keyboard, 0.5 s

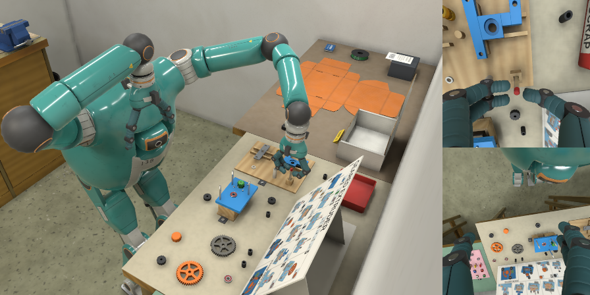R -189 636 842, 0 100 0, 61 0 79, 126, tips 0 -75 146, 12 74 147, -12 74 147. L 228 877 931, 1 100 -1, 75 -1 -66, 17, tips 0 18 129, 12 -16 130, -12 -16 131. Base. Camera 1783, 0 64 77, 100 -1 0

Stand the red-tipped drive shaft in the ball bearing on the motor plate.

L> x11 thumb 0 -5 -1 index 0 6 -1 middle 0 5 0
